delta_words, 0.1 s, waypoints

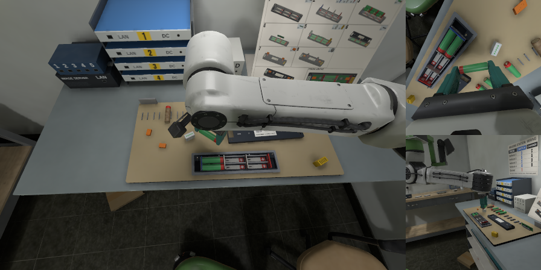R 18 389 188, 4 100 -2, -81 5 58, 64. Base. Head 18 65. Camera 472, 0 91 42, 100 0 0

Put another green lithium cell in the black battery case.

R right 45 near 47 tipnear 1 ccw 22 tipright 1 close 3 B500500500 E498499
